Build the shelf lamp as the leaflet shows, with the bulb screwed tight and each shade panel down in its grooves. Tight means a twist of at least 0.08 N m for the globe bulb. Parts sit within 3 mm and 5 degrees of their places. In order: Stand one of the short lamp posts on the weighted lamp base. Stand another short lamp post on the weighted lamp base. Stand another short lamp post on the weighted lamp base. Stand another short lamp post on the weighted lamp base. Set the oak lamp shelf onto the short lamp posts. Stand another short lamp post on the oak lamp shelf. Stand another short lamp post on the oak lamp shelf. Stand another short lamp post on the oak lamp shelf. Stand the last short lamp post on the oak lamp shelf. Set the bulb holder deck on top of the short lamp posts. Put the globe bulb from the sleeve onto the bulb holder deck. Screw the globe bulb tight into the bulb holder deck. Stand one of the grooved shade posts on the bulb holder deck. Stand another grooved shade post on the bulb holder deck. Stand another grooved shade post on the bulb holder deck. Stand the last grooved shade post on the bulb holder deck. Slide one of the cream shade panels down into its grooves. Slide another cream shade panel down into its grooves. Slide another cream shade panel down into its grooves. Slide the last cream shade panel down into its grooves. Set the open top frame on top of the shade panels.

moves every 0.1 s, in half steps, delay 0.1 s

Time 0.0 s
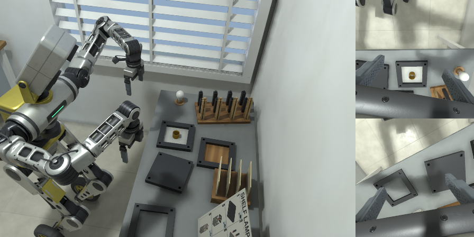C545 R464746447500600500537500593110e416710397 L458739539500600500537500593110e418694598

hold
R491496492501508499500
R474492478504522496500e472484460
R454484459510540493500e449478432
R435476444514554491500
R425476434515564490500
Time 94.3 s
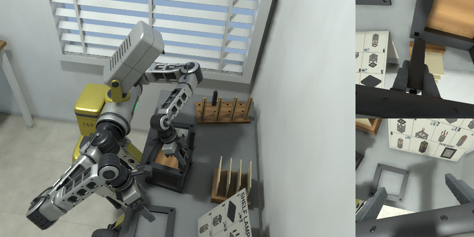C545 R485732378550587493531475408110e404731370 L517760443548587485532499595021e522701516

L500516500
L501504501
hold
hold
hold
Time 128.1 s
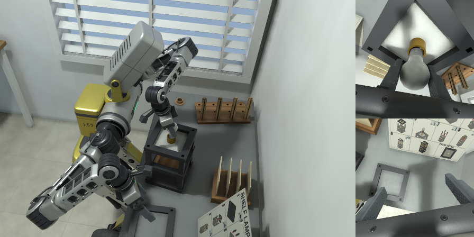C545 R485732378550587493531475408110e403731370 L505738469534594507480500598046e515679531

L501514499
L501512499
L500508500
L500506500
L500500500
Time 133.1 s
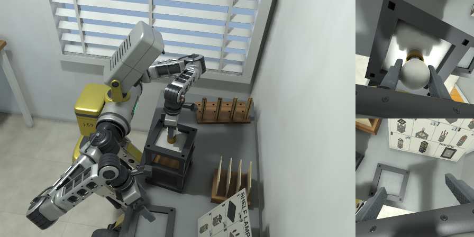C545 R485732378550587493531475408110e403731370 L503742468500600500468500405045e527700535

L500500500500608500500e500500500
L500500500500608500500
L500500500500604500500e501504501
L500500500500588500500e497490503
L500500500500566500500
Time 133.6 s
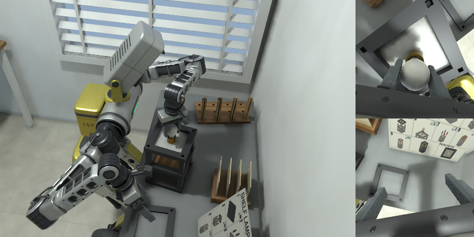C545 R485732379550587493531475408110e404731370 L503742468500600499405500470045e527701535

L500500500500536500500
L501500499500514500500
hold
hold
L500500500500498500514
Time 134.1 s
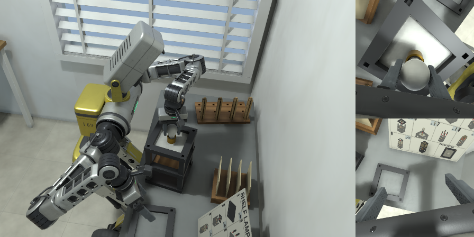C545 R485732379550587493531475408110e403731370 L503742468500600499401500486045e527701535

L500500500500498500511
hold
hold
L500500500500498500500
L500500500500480500500
L500500500500456500500e496484507
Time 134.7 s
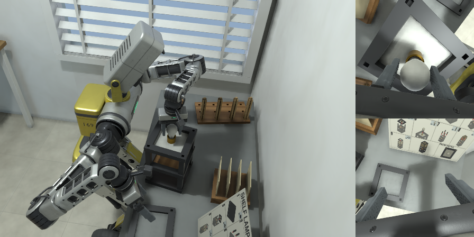C545 R485732378550587493531475408110e403731370 L503742468500600499401500483056e527701535

L500500500500428500500
L500500500500408500500
L500500500500398500500e490470510
L500500500499394501500
L500500500499394501500
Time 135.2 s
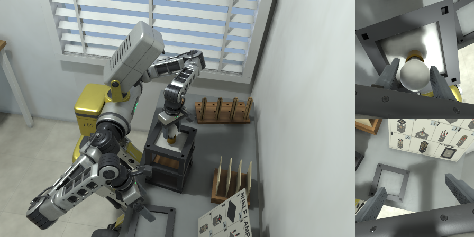C545 R485732378550587493531475408110e404731370 L503742468500600500432500426056e525696536

L500500500500396500500e486468506
L500500500501396501500
L500498500500396500500e483466506
L500500500499396501500
L500500500499394501500e480466506
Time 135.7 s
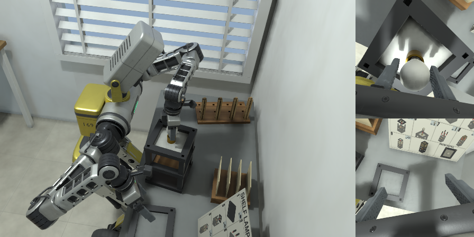C545 R485732378550587493531475408110e403731370 L503742468501600499531499405056e521686538

L500500500501394501500
L500498500501396501500e476464502
L500500500499396501500
L500500500500396500500e473464502
L500500500500396500500
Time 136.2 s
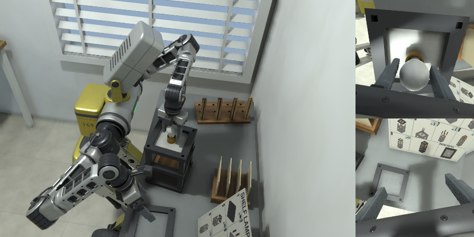C545 R485732378550587493531475408110e404731370 L503742468500600499593500463056e516679539

L499500499500396500500e469464498
L499500501499396501500
L500498500499394501500e465466497
L500500500500394503500
L500500500501396501500e459466491
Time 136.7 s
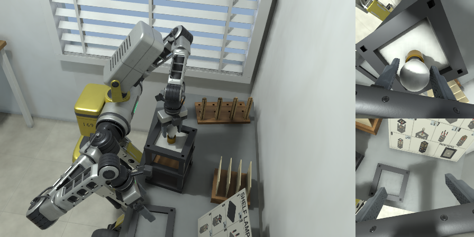C545 R485732379550587493531475408110e404731370 L503742468500600499577500563056e506668538

L500500500500396500500e466472492
L500498500500398500500e486488498
L500500500499416501500e501500501
L501500499499438501500
L500500500500464500500
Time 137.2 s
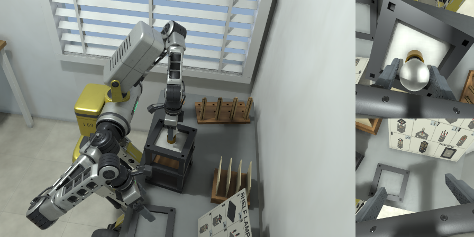C545 R485732378550587493531475408110e404731370 L503742468500600499508501600056e502664537

hold
hold
L500500500500502500486
hold
L500500500500500500500
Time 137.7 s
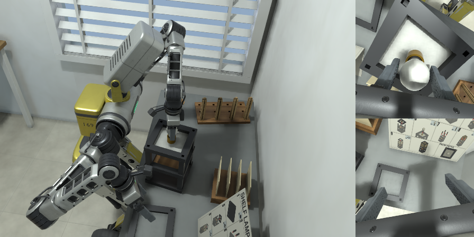C545 R485732378550587493531475408110e403731370 L503742468500600499492501600046e501664537

hold
L500500500500502500500
L500500500500522500495
L500500500500546500500
L500500500500574500500
L500500500500596500500e536530506
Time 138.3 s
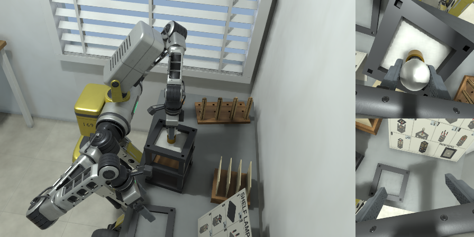C545 R485732378550587493531475408110e403731370 L503742468500600499508501600046e503665537

L500500500500606500500
L500500500499608499500
L500500500499608499500e533534503
L500500500501606499500
L500500500501606499500
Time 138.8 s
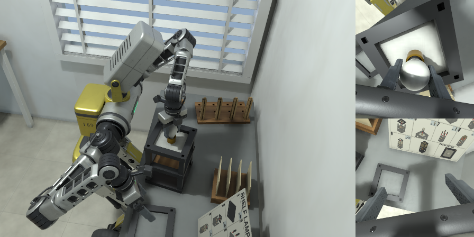C545 R485732379550587493531475408110e403731370 L503742468500600499586501552046e513675539

L500500500501608499500e525534499
L500500500500608497500
L500500500500608497500e520532497
L501500501499608499500
L500500500499608499500e517530497
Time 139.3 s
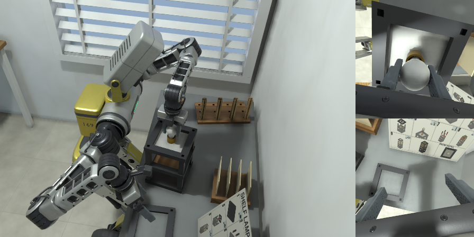C545 R485732378550587493531475408110e403731370 L503742468500600500586500448046e521686538

L500500500499608499500
L500500500500608497500
L500500500499608499500e513530495
L500500500499608499500
L500500500499608499500
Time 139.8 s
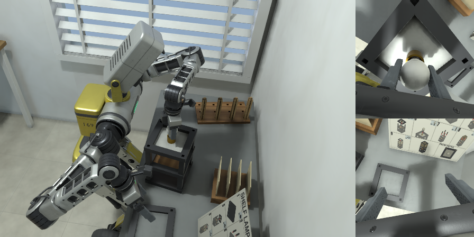C545 R485732378550587493531475408110e404731370 L503742468500600500503500400046e525695537

L501500499499608499500e511528494
L500500500500608500500
L499500499499608501500e508526497
L500500500500608500500
L500500500500604500500
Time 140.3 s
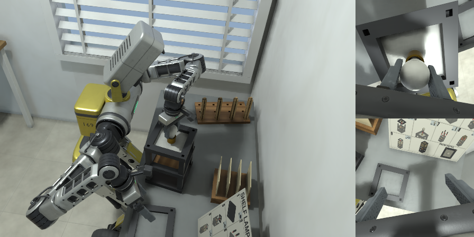C545 R485732378550587493531475408110e404731370 L503742468500600500418500443046e527702534

L500500500500588500500
L500500500500566500500e503512497
L500500500500536500500
L500500500500512500500
hold
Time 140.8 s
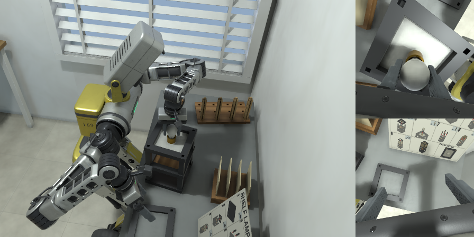C545 R485732378550587493531475408110e404731370 L503742468500600500400500498046e528705533

hold
L500500500500500500514
L500500500500500500511
hold
hold
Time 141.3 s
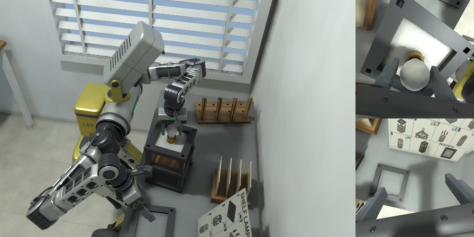C545 R485732378550587493531475408110e404731370 L503742468500600500400500499057e528705533

L500500500500490500500
L500500500500468500500
L500500500499440501500e493468513
L500500500499414501500e488450519
L500498500500398500500
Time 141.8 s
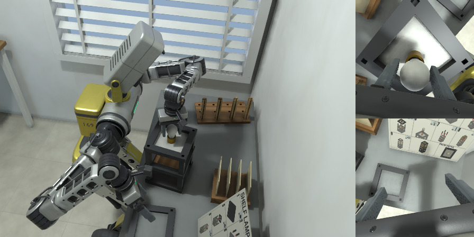C545 R485732379550587493531475408110e404731370 L503742468500600499409500460057e527700536

L500500500500394500500e489466509
L500500500499394501500
L500500500499392501500
L500500500501392501500e486468506
L500500500501392501500
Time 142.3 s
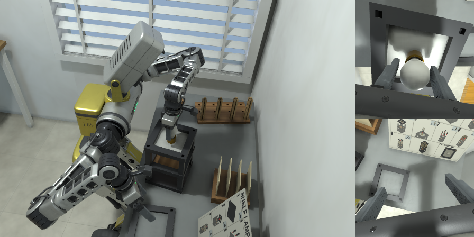C545 R485732379550587493531475408110e403731370 L503742468500600499474499404057e524693537

L500498500500394500500
L500500500499394501500
L500500500499392501500
L500500500500392500500
L500500500501394501500e479466502
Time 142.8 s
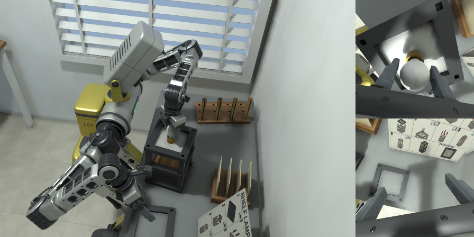C545 R485732378550587493531475408110e404731370 L503742468500600499573499432057e520684539

L500500500500394503500
L500498500500392500500
L500500500500392500500e473464499
L499500499499394501500
L500500500499394501500e467464499
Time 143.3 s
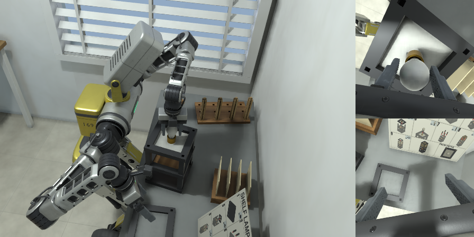C545 R485732378550587493531475408110e404731370 L503742468500600499599500514057e515677539

L500500500501394501500
L500500500500392500500e463462495
L500500500499392501500
L499498501499394501500e459464494
L500500500500404500500
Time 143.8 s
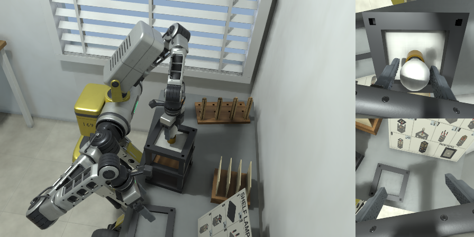C545 R485732379550587493531475408110e403731370 L503742468500600499534501594057e503666537

L500500500500424500500e480486495
L500500500500450500500
L500500500499476501500e504504501
hold
hold
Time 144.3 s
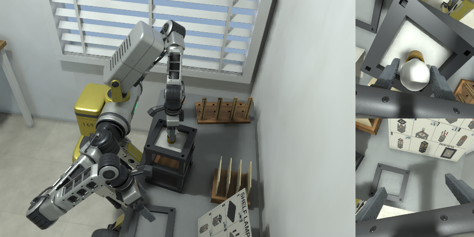C545 R485732378550587493531475408110e403731370 L503742468500600499494501600057e501664537

L501500501500502500486
hold
L500500500
hold
L500500500501510499500
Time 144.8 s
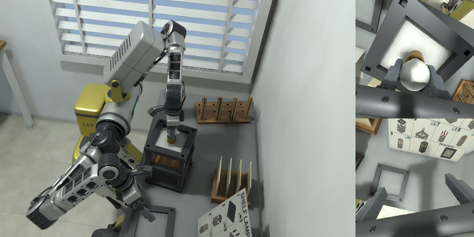C545 R485732378550587493531475408110e404731370 L503742468500600499495501600046e501664537

L500500500501534499495
L500500500500560500500
L500500500500586500500e533528506
L500500500501602499500
L500500500501606499500e535534503
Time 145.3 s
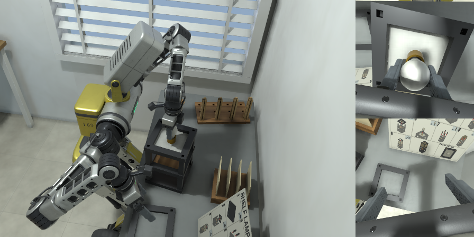C545 R485732378550587493531475408110e404731370 L503742468500600499544501590045e506668538

L500500500501606499500
L500500500501608499500e530534501
L500500500501608499500
L500500500500608497500e525532499
L500500500500608497500
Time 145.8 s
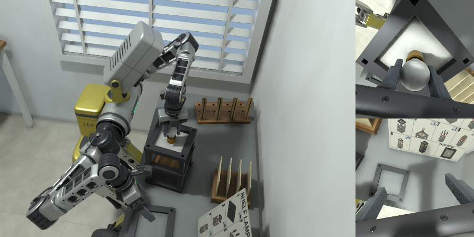C545 R485732378550587493531475408110e404731370 L503743468499600499599501512045e515678539

L500500500500608497500
L500500500500608497500e520532497
L501500499499608499500
L500500500499608499500e515528495
L500500500499608499500
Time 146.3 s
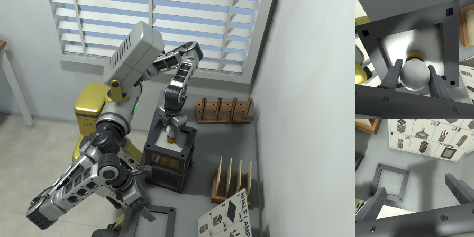C545 R485732378550587493531475408110e403731370 L503743468499600500556500417045e522689538

L500500500497608497500
L500500500499608499500e513530495
L501500499499608499500
L501500499499608499500
L500500500499606499500e508526494
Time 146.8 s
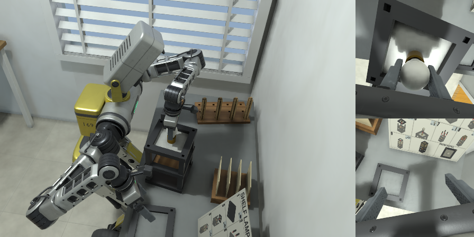C545 R485732378550587493531475408110e403731371 L503743468500600500461500408045e526698536

L500500500500606500500
L500500500500608500500
L500500500500608500500e506522494
L500500500500598500500
L500500500500578500500
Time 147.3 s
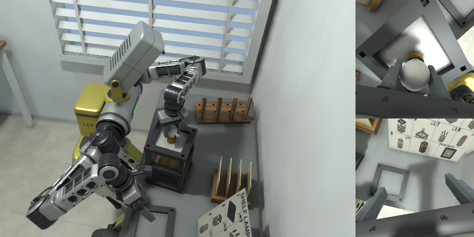C545 R485732378550587493531475408110e403731370 L503743468500600499404500471045e527703534

L500500500500552500500
L500500500500524500500
hold
hold
L500498500500500500514
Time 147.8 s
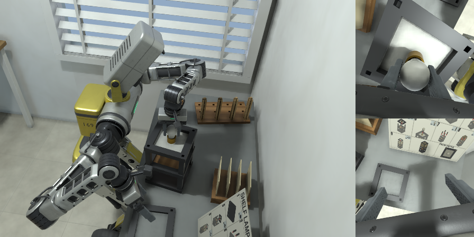C545 R485732378550587493531475408110e404731370 L503743468500600499400500502045e528706534

L500498500500500500512
hold
hold
L500500500500496500500
L500502500500478500500
L500502500500452500500
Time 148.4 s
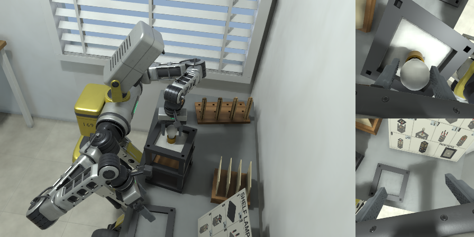C545 R485732378550587493531475408110e404731370 L503743468500600499400500501057e528706534

L500500500500424500500e496478507
L500498500500402500500
L499500501499392501500
L500500500499390501500e492472512
L500500500500390500500
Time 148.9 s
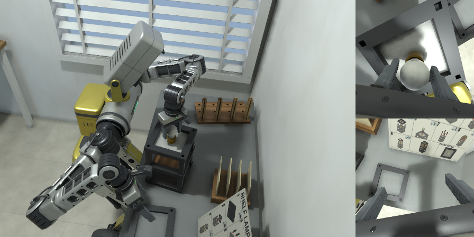C545 R485732378550587493531475408110e403731370 L503743468500600499431499428057e527699536

L500500500501390501500
L500500500500390503500e489470506
L500500500499388501500
L500498500500388500500
L500500500500390500500e485466505
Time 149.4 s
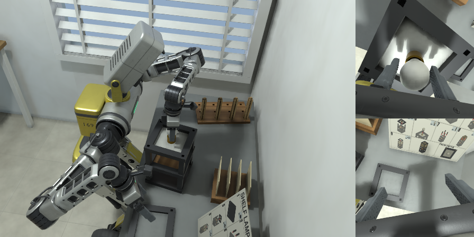C545 R485732378550587493531475408110e404731370 L503743468500600499525499403057e524692538

L500500500500390500500
L500500500499390501500e480464506
L500500500499390501500
L500500500500390503500
L500500500500390503500e476464502
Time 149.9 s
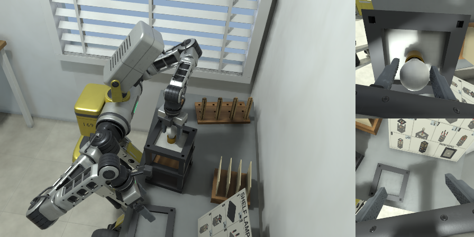C545 R485732378550587493531475408110e403731370 L503743468500600499592499461057e519684539

L500500500500390500500
L500498500500390500500
L500500500499390501500e470464499
L500500500500388503500
L499500501501388501500e463462495
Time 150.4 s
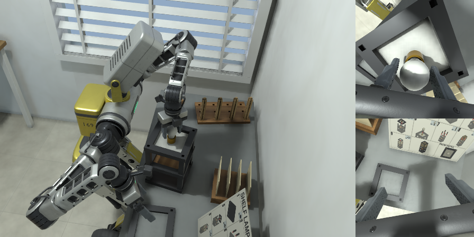C545 R485732379550587493531475408110e403731370 L503743468500600499575501566057e511673539

L500500500500390500500
L500498500500390500500e457462493
L500498500499390501500
L500500500499392501500e474482495
L500500500500410500500e497498500
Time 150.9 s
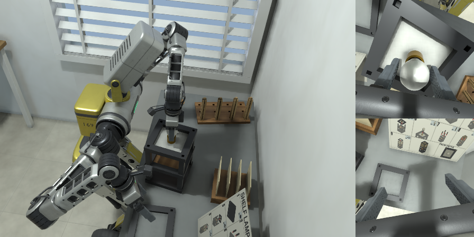C545 R485732378550587493531475408110e403731370 L503743468500600499483501599057e501664537

L500500500500434500500
L500500500500464500500
L500500500
L500500500500498500500
L500500500500500500485
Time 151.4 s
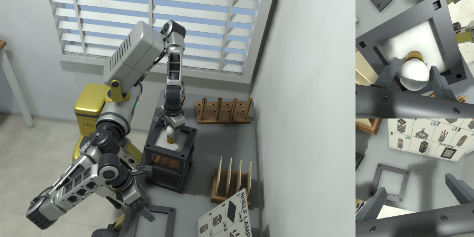C545 R485732378550587493531475408110e403731370 L503743468500600499445501584057e501664536

hold
hold
hold
L500500500500502500495
L500500500500522500500
L500500500500546500500
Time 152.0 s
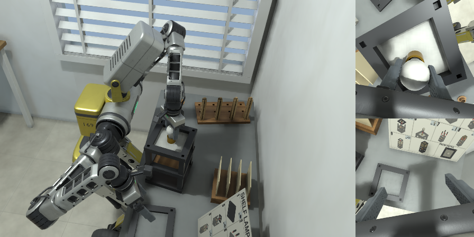C545 R485732378550587493531475408110e403731370 L503743468500600499447501585046e501664536

L500500500500574500500
L500500500500594500500
L500500500500604500500e538536506
L500500500500606500500
L500502500500608500500e533536503
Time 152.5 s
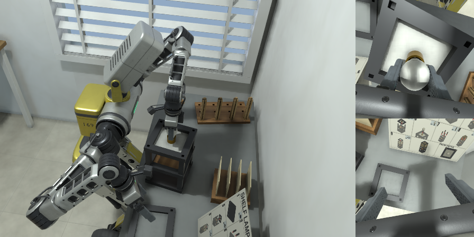C545 R485732378550587493531475408110e403731370 L503743468500600499531501595046e511673539

L500502500500608500500
L500502500501606499500
L500502500500606497500e524534498
L500502500499606499500
L500502500501608499500e520530497
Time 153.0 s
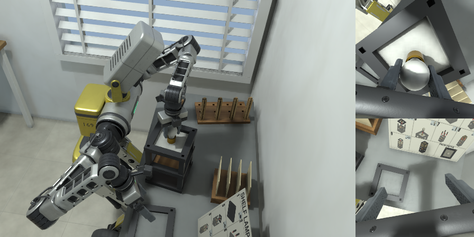C545 R485732378550587493531475408110e404731370 L503743468500600499596501527046e519683539

L500502500501608499500
L500502500500606497500
L500502500500606497500e515530495
L500502500500608497500
L500502500499608499500
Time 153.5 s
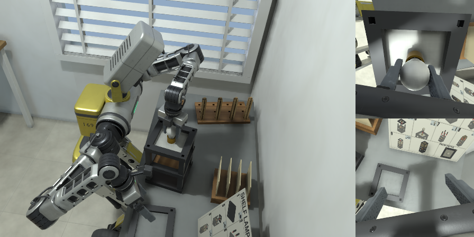C545 R485732378550587493531475408110e404731370 L503743468499600500575500434046e524692537

L500502500499608499500e513528495
L500502500499606499500
L500502500497606497500
L500502500499608499500e508526497
L500502500499606499500
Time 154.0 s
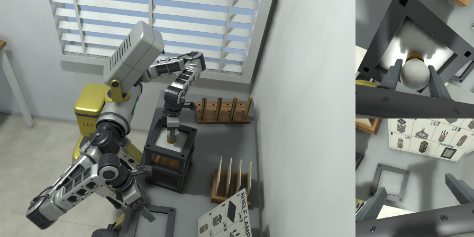C545 R485732378550587493531475408110e403731371 L503743468500600500497500400046e526698536

L500502500499594499500
L500502500500580500500
L500502500500566500500e503508500
L500502500500554500500e497486506
L500502500500544500500
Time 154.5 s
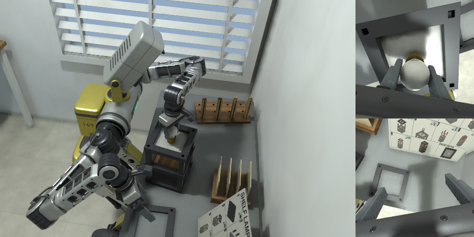C545 R485732379550587493531475408110e403731370 L503743468501600499427500432046e527702535

L500504500500536500500e499498501
L499506499500524500500
hold
hold
hold
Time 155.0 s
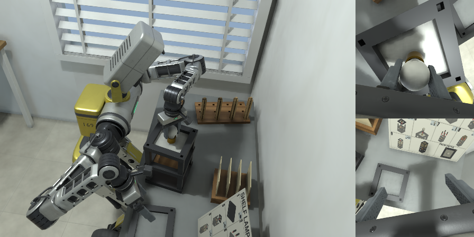C545 R485732378550587493531475408110e404731370 L503744468501600499416500445046e527702535

L500502500501508501500
L500502500500514500500
L500502500500512500500
hold
hold
